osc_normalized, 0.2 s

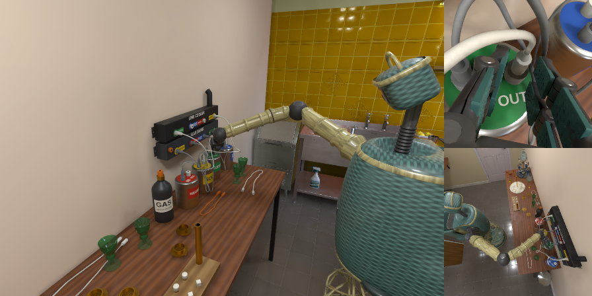R 987 -438 218, 47 -57 -68, -77 -64 1, 30. Base. Camera 256 916 804, 42 -84 -35, -89 -45 1

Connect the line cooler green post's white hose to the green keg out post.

[0.000, 0.000, 0.000, 0.000, 0.000, 0.000, 0.47, 0.000, 0.000, 0.000]
